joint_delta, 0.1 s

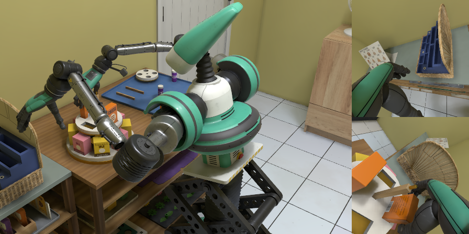R joints 113 12 -91 77 104 -52 -37, 569 142 956, 32 2 -95, -7 100 0, 69, tips 15 5 124, 24 89 125, 7 89 126, -10 41 61, -22 40 55. L joints 81 117 -35 121 91 -88 45, 359 490 1087, -1 0 -100, -81 -59 1, 96, tips 15 12 123, 21 -106 124, 4 -106 125, -13 -107 122, -28 -104 102. Torso joints 164. Base. Camera -585 1079 1753, 51 -69 -52, -80 -60 2

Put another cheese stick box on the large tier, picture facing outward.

R513497515490509479498505t500500500i500500500m499500500r500499505l501500503 L501501500500500500500500 B500500500
